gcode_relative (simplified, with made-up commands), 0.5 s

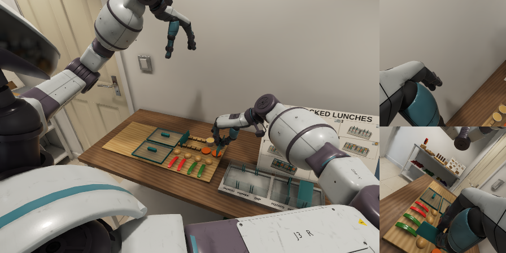R 672 -2 154, -1 26 -97, -28 93 25, 0, tips 22 47 152, 30 66 154, 5 67 154. L 720 240 488, 0 0 -100, -100 0 0, 119, tips 22 14 152, 30 -130 154, 6 -130 154. Base. Camera 88 -388 716, 59 57 -57, 66 -75 -6

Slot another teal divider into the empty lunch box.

T1 G91 G1 X-17.5 Y-98.1 Z-13.5 A-3.4 B-3.9 C-0.3 S0.3
